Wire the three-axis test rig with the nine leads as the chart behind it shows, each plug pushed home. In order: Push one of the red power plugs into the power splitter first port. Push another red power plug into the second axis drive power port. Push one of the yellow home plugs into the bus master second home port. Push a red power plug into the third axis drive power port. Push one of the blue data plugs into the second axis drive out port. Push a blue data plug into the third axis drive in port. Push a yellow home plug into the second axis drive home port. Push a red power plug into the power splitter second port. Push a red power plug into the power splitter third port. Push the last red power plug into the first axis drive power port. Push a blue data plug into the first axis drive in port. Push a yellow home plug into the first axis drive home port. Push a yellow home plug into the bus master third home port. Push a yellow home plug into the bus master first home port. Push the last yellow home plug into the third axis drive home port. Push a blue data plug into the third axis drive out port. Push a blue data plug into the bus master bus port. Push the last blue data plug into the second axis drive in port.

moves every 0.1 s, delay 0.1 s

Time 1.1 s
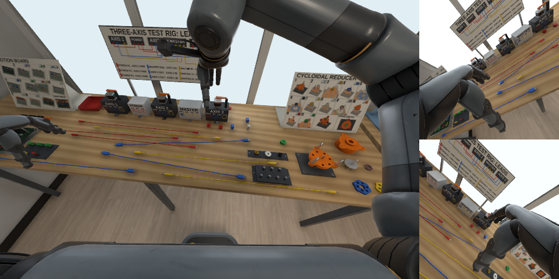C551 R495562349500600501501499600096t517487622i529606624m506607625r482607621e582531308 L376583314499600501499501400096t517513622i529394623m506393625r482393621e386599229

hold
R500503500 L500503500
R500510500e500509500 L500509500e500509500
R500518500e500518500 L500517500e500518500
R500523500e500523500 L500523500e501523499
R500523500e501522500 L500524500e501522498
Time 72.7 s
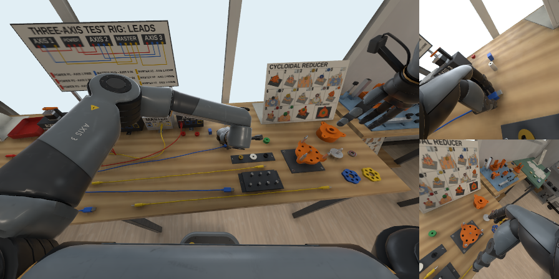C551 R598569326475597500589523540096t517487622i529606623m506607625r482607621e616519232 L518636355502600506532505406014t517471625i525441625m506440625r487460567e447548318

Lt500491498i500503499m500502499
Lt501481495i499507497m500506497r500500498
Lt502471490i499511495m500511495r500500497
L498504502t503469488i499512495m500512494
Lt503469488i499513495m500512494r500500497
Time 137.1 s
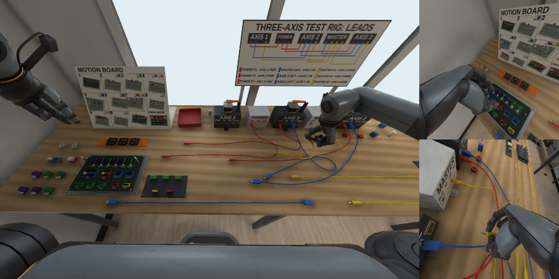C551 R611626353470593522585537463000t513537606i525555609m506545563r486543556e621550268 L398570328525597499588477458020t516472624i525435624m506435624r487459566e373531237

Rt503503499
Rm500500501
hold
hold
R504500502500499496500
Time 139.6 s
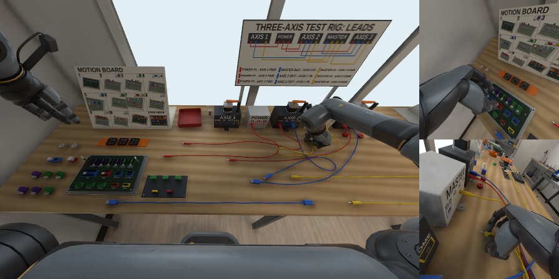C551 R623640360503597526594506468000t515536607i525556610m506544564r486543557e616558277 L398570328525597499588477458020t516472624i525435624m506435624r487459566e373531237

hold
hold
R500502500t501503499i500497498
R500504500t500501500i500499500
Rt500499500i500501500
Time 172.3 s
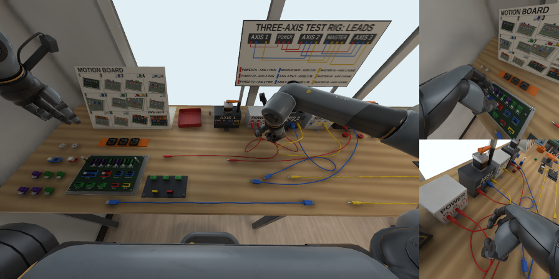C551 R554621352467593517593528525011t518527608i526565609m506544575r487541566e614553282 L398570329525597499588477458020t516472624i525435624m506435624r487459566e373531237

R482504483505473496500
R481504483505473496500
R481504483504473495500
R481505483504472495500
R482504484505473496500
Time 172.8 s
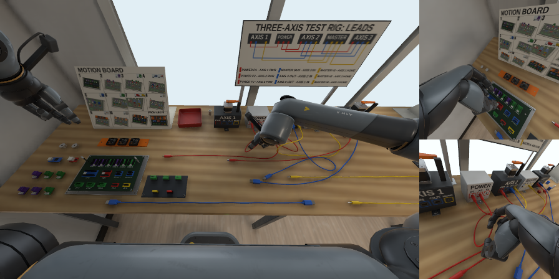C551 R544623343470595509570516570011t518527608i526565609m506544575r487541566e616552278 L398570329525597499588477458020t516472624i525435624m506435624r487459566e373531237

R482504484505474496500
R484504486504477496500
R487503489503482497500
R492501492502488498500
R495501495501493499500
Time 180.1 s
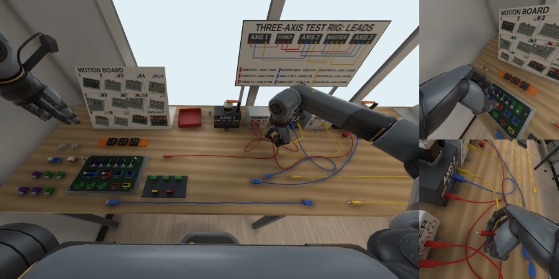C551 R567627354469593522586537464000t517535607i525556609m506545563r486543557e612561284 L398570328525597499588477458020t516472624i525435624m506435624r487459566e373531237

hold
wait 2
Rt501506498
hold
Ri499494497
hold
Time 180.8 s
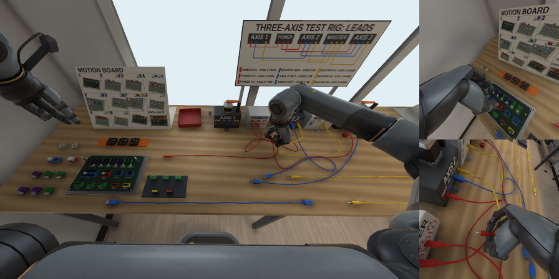C551 R567627354470593522586537464000t517535607i525556609m506545563r486543557e612561284 L398570329525597499588477458020t516472624i525435624m506435624r487459566e373531237

R500501503t502507497
R501503514501500500500i500493496
R501506525502499500500
R501509532
R501510534t502509496i500492495
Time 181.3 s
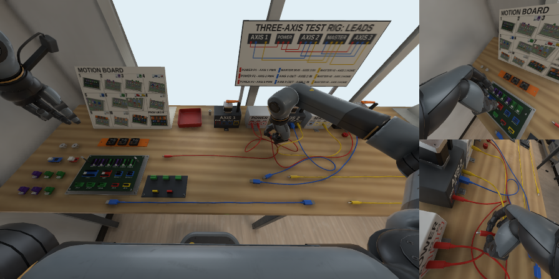C551 R567629362469592523586537465000t517535608i525556609m506545563r486543557e608563289 L398570329525597499588477458020t516472624i525435624m506435624r487459566e373531237

R500508530i499491494
R500505525t502511495i499490494
R500503517
R500501512
R500500508
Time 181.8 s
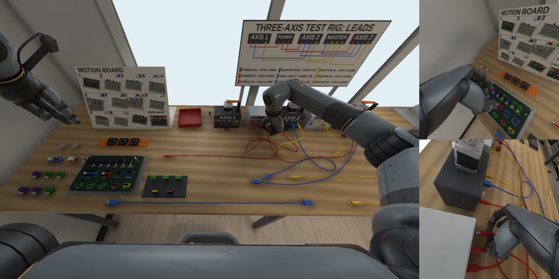C551 R568632375469592523586537465000t516536607i525556609m506545563r486543557e601565296 L398570328525597499588477458020t516472624i525435624m506435624r487459566e373531237

R500500506
R500500504
R500500503
R500499502
hold
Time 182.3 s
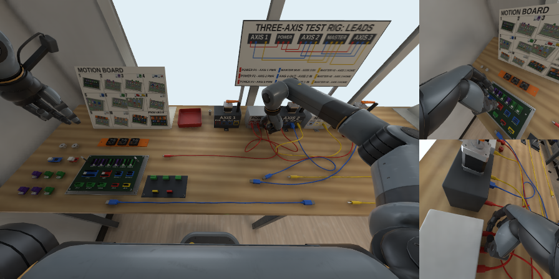C551 R568632377469592524586537465000t516536607i525556609m506545563r486543557e599566297 L398570329525597499588477458020t516472624i525435624m506435624r487459566e373531237

hold
hold
R499500502t504512494i499487492m500500501
R498500503t505519489i498482487
R498499504t506520488i499481486
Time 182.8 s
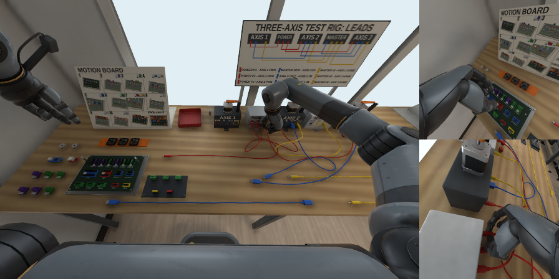C551 R568632378469592524586537465000t516536607i525556609m506545563r486543557e599566297 L398570329525597499588477458020t516472624i525435624m506435624r487459566e373531237

Ri499480486
R498499504
R498499506
R498499507
R497499508
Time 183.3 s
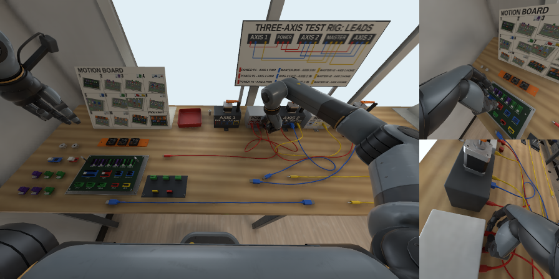C551 R567632379469592523586537465000t515538607i525556609m506545564r486543557e598566298 L398570329525597499588477458020t516472624i525435624m506435624r487459566e373531237

R496499509
R496499511
R495499512
R495499512 L499501502
R495498512
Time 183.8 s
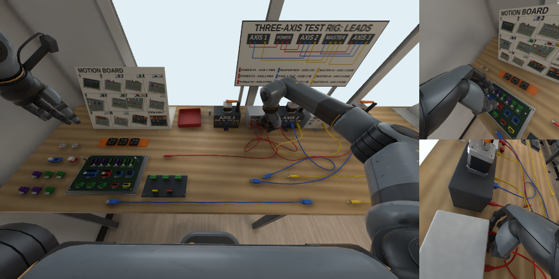C551 R567632381470592523586537465000t513539606i525556609m506545564r486543557e595566301 L398570329525597499588477458020t516472624i525435624m506435624r487459566e373531238

hold
hold
hold
hold
R497499506t504509496i499489494
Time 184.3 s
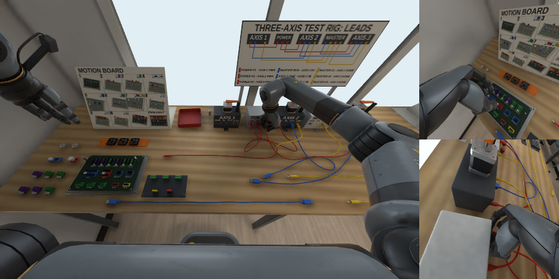C551 R567632382470592523586537464000t512539606i525556609m506545564r486543557e595566301 L398570329525597499588477458020t516472624i525435624m506435624r487459566e372531238

R499499503t500499500i500499500
R500499503i500501500
R502500502t500498500i500501500
Rt500498500i500501500 L500501501
R501500499t500497500i500502500 L501500501
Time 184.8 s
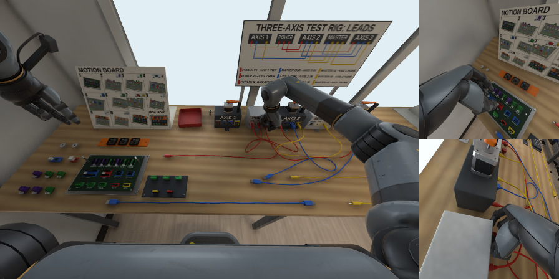C551 R568632381469592524586538465000t512537606i525559610m506545564r486543557e597566299 L398570328525597499588477458020t516472624i525435624m506435624r487459566e373531237

R502500499t503494500i501504499m500499504r500499504
Rt504494501i500504499m500499507r500498506
Rt504499501i500500499m500498507r500498507
R502493497t503495501i501504500m500500506r500499505
R505484495m500500504r500500504
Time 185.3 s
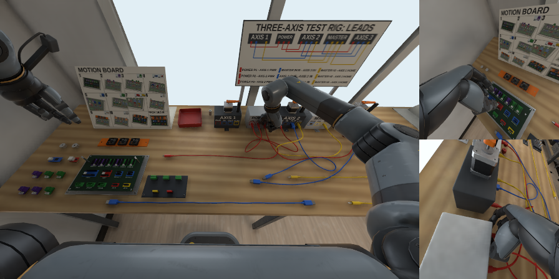C551 R568631380469592524586538465005t516532607i525562609m506543571r487540564e598565298 L398570329525597499588477458020t516472624i525435624m506435624r487459566e373530237

R507476485500498499500m500501503
R508472472501494499500r500500502
R498476460502488498500m500500501 L500500498
R482485453503482497500
R462494458503478497500
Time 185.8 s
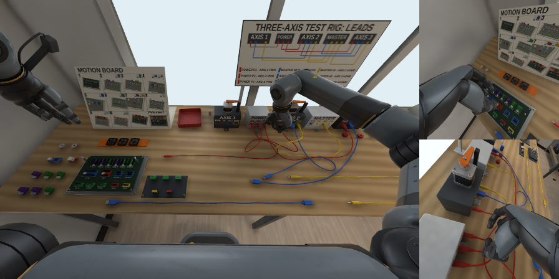C551 R567619365469592522592535482011t517528607i526566609m506544575r487540566e609558288 L398570329525597499588477458020t516472624i525435624m506435624r487459566e373531237

R446501472503476497500
R437504484504476496500
R435504489504477496500
R436504489504477497500
R436504488504477497500
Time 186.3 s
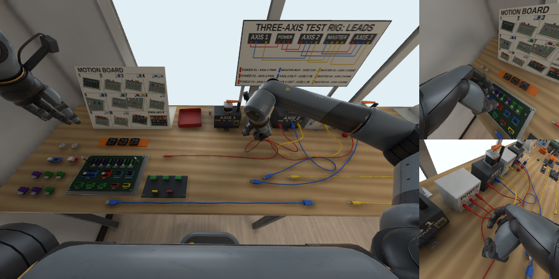C551 R536621354467593515593528525011t517527607i526566609m506544575r487540567e603560295 L398570328525597499588477458020t516472624i525435624m506435624r487459566e373531237

R435503488504477497500 L500499499
R435503489504478496500
R436504489504478496500
R436504489504477497500
R436504489505477497500e458508518
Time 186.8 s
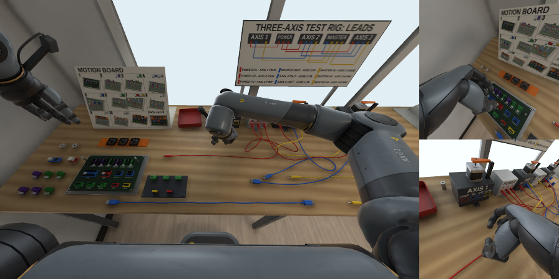C551 R501623348469595508575519563011t517527607i526566609m506544575r487540567e582564308 L398570328525597499588477458020t516472624i525435624m506435624r487459566e373531237

R436503488505477497500e455506516
R436503488504478497500
R436504489504478497500
R442503490504480497500
R453502492503483498500
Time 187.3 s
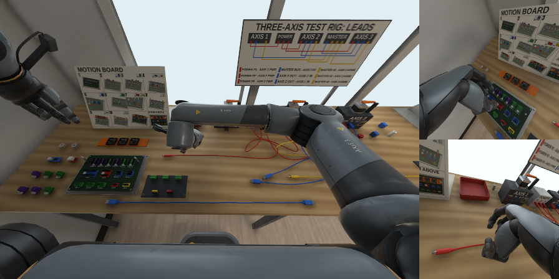C551 R467625342474596504545509589011t517527607i526566609m506544575r487540567e557564315 L398570328525597499588477458020t516472624i525435624m506435624r487459566e373531237

R467501494503488499500
R480501497502492500500
R490501499
hold
hold
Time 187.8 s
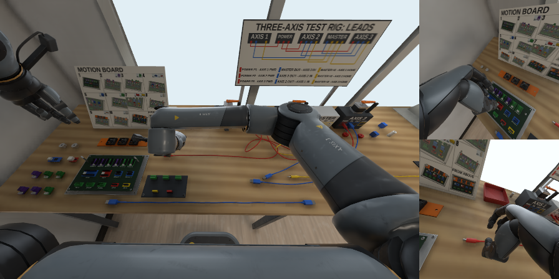C551 R457625340475597503533506594011t517527607i526566609m506544575r487540567e549564315 L398570328525597499588477458020t516472624i525435624m506435624r487459566e373531237

hold
hold
R497507500500499500500
R493515501e493510497
R490521501500499500500e490513496
R489523501e488512496
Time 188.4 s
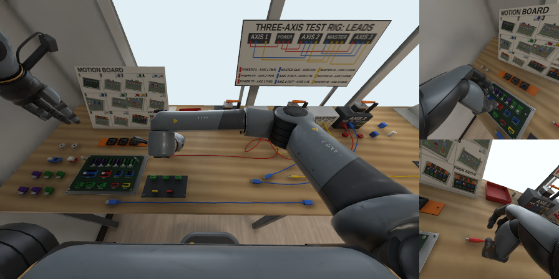C551 R454631341475597503532506595011t517527607i526566609m506544575r487540567e546567314 L398570328525597499588477458020t516472624i525435624m506435624r487459566e373531237

R490525501500499500500e489511496
R493525501e491512495
R496517500
R498509499
hold
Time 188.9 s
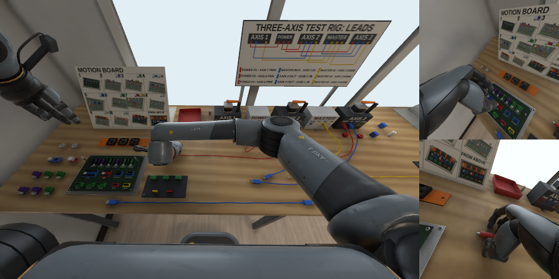C551 R451641341475597502531506595011t517527607i526565608m506544575r487540567e542572312 L398570328525597499588477458020t516472624i525435624m506435624r487459566e373531237

hold
R501502500
Ri500500501
Rt501499501
hold
Rt501502501i500498501
R502501500t500505500i500496500
Ri500495500
R502501500500500500500i499495500
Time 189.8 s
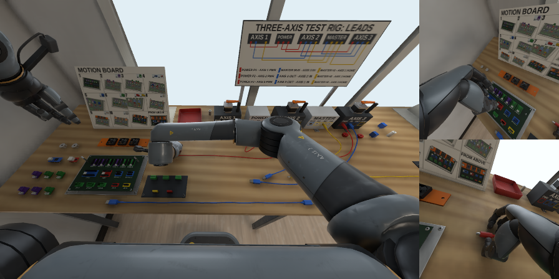C551 R451641341475597503531506595007t518530608i525563609m506544575r487540567e542572313 L398570328525597499588477458020t516472624i525435624m506435624r487459566e373531237

Ri500496500
Ri500496500
Rt500501500i500495500
Rt500503500
Rt500499500i500501500
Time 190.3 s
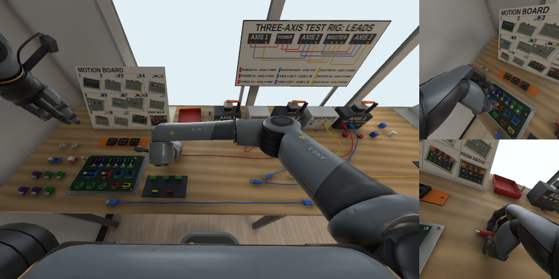C551 R451641341475597503531505595002t518532607i525557609m506544575r487540567e542572313 L398570328525597499588477458020t516472624i525435624m506435624r487459566e373531237

Rt500503499i500498499m500500499r500500499
R501498500t501506497i500495496m500500497r500500497
R501493500t501510496i499491495
R500484500m500500497r500500497
R501475500500501500500t501506498i500494498m500500497r500500497
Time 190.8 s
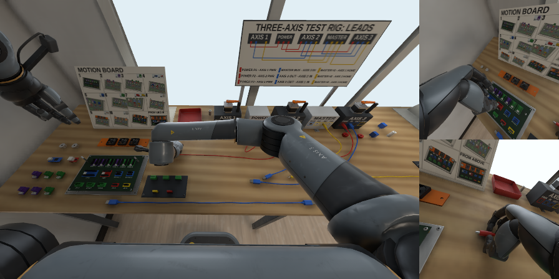C551 R451639341475597503531505595000t517534606i525556608m506544572r487540564e543571313 L398570328525597499588477458020t516472624i525435624m506435624r487459566e373531237

R506463500499505500500t501503499i500496499m500500497
R513455501499511501500m500500497r500500497
R523457501498519501500t501504499m500500497r500500497e511487504
R532464502497526501500t502505498i500495497m500500497e511485504
R536475504496530502500t502507497i500494496m500500497r500501497e510481504
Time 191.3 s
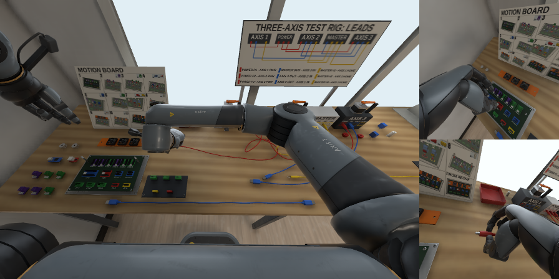C551 R459619341474596506550508586000t517534607i525556609m506544567r487540560e548562316 L398570328525597499588477458020t516472624i525435624m506435624r487459566e373531237

R536484505497531502500t502508497i500493496m500500497e511476504
R536492506497530501500t502509496i500492495e510474503
R536495507496530501500t502509496i499491495m500501498r500501499e510472502
R536496508496531501500t502509496e509473501 Le500498500
R537497508496531501500t502510496i499490495r500501499e510475500 Le500499499
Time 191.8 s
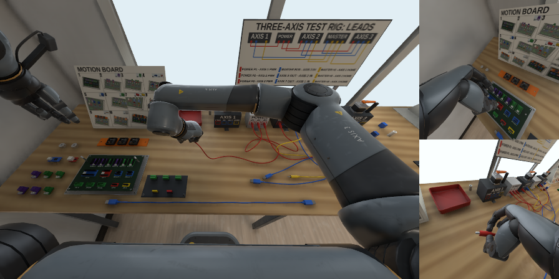C551 R478612345475596515587515546000t517534607i525555608m506544564r487542557e554548317 L398570328525597499588477458020t516472624i525435624m506435624r487459566e373531237

R537499508496531501500e510479499
R537502508497531501500e515490498
R536512511497530502500e515505499
R535523513496529502500e516518499
R531529514497526501500e511519499
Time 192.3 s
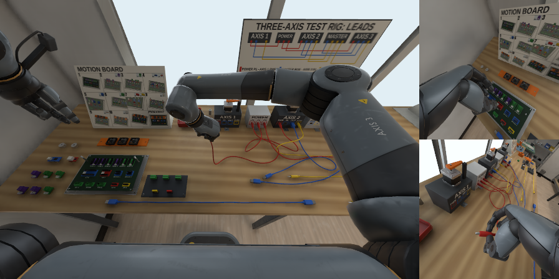C551 R497615350482596521598520492000t517535607i525555609m506545563r486543556e562547316 L398569328525597499588477458020t516472624i525435624m506435624r487459566e373530237

R524530512498520500500e506518499
R516521508498513500500
R509512504499508501500
R504505502t503509496i500492495
Rt502505498i499495497
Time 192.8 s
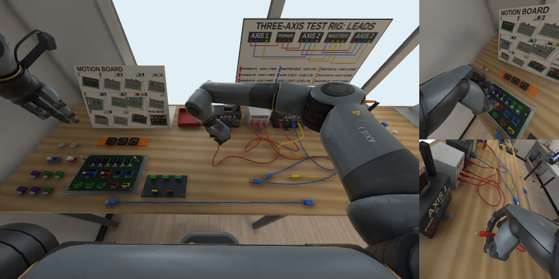C551 R507626354487597522591521464000t517535607i525555609m506545563r486543556e564552316 L398569328525597499588477458020t516472624i525435624m506435624r487459566e373530237

Rt502504498i500496497
R500500500
hold
hold
hold
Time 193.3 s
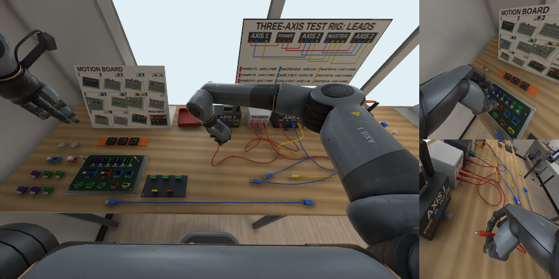C551 R507626355487597522591521464000t517534607i525555608m506545563r486543556e564552316 L398569328525597499588477458020t516472624i525435624m506435624r487459566e373530237

hold
R500504512503501500500
R501508525506502500500
R501510532505501500500
R501510533t502506498i500494497
R500509530t502507497i500493496
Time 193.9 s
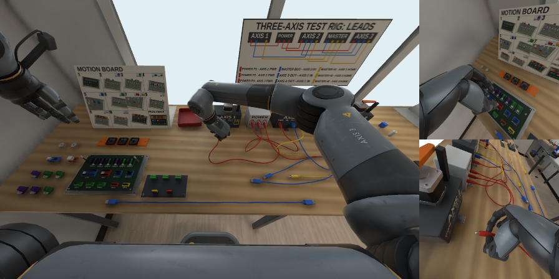C551 R508630367487595528590522464000t517534607i525555608m506545563r486543556e558554316 L398569328525597499588477458020t516472624i525435624m506435624r487459566e373530237

R500506525t502508497i499492496
R500503518t502509496i499491495
R500501512t502510496
R501500508t502509496
R500500506t502506498i500495497
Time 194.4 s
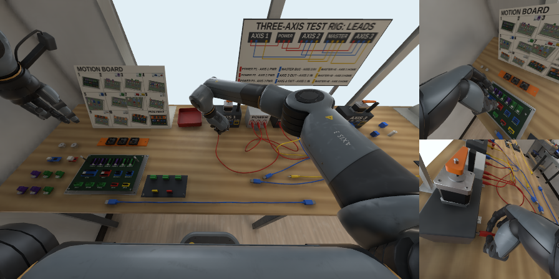C551 R508632376487595528590523464000t517534607i525555609m506545563r486543556e552556317 L398569328525597499588477458020t516472624i525435624m506435624r487459566e373530237

R500500505t502505499i500496498
R500499504501500500500
Rt502505498i499494497
Rt502506497
Rt502507497i499492496
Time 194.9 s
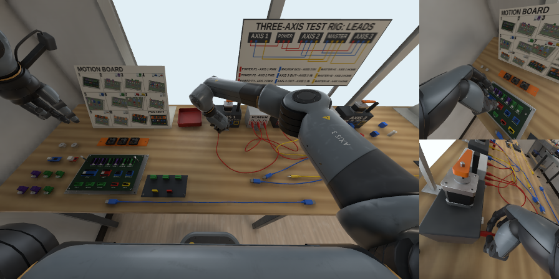C551 R508632378487595528591523464000t517535607i525556609m506545563r486543556e551556317 L398569328525597499588477458020t516472624i525435624m506435624r487459566e373530237

Rt503508496i500491495
Rt503511495i499489493r500500501
R500500502t505517490i499483488m500500501
R500501503t505520489i499481486
R500501504t505520489i498480486
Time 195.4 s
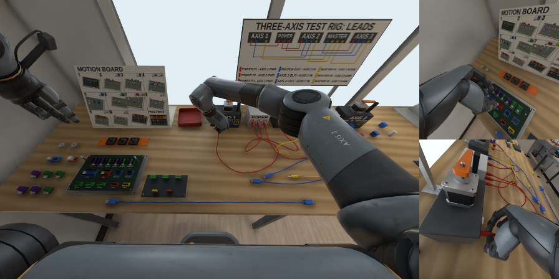C551 R508632378487595528591523464000t516536607i525555609m506545564r486543557e551556317 L398569328525597499588477458020t516472624i525435624m506435624r487459566e373530237

R500500504
R499500504m500500499r500500499
R499500505t507519489
R499500507
R498500508
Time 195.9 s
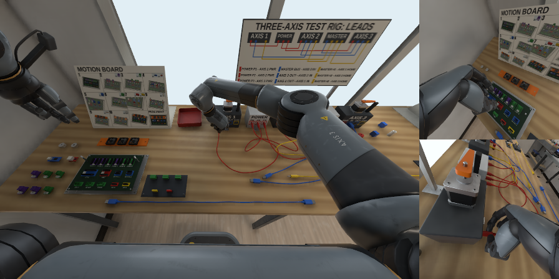C551 R507632379488595528590523464000t515537607i525555609m506545563r486543556e549557317 L398569329525597499588477458020t516472624i525435624m506435624r487459566e373530238

R498500510
R499499511
R499499512t506518490
R498500512
R498501509
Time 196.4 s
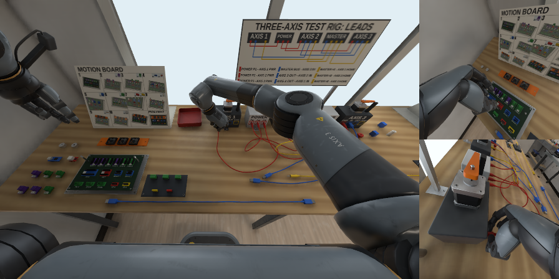C551 R507632381488595528590522463000t513538606i525556609m506545563r486543556e547557317 L398569329525597499588477458020t516472624i525435624m506435624r487459566e373530238

R498501509
hold
hold
hold
R499501505t504509496i499489494
R500501503t501500500i500499500
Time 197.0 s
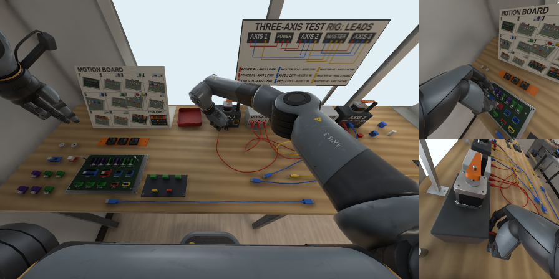C551 R507632382488595528590523463000t512539606i525556609m506545563r486543556e547557317 L398569329525597499588477458020t516472624i525435624m506435624r487459566e373531238

R501501502t500499500i500501500
R501501501t500498500i500501500
Rt500498500i500502500
R501501500t500497500i500502500
Rt503494501i501505499m500499504r500499504 L501500501
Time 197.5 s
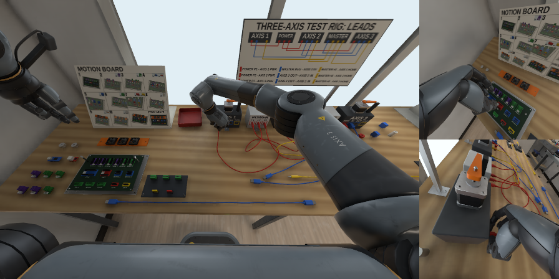C551 R508631381487595529590523464000t511536606i525558610m506545563r486543556e548557317 L398569328525597499588477458020t516472624i525435624m506435624r487459566e373530237

R501501499t505493501m500500506r500499505
Rt505495501i500503499m500500506r500499505
R501500500t503499501m500500506r500499506
R501498500m500500505r500499505 L500499499
R501489497i500499500m500499505r500499504
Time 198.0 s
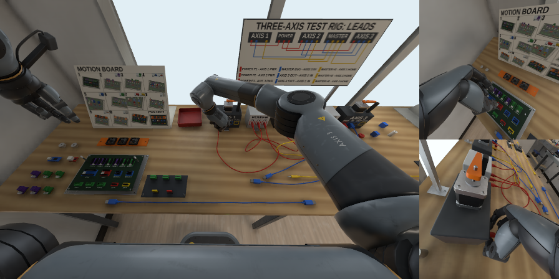C551 R508632381487595528590523464008t516530608i525563609m506544571r487541563e549557317 L398569329525597499588477458020t516472624i525435624m506435624r487459566e373530237

R501480492t501501500r500500502 L500500499
R503473481500496499500
R504471470500491498500r500500501
R503478464500488498500
R502488464499488498500
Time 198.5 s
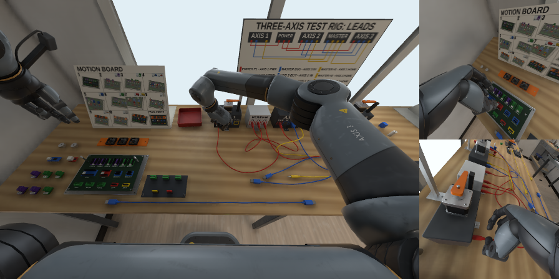C551 R509620371486595528594522472006t517531608i525562609m506543575r487540566e561547316 L398569328525597499588477458020t516472624i525435624m506435624r487459566e373530237

R501495473499491498500
R500497484499494498500
R500499493
hold
R500500499
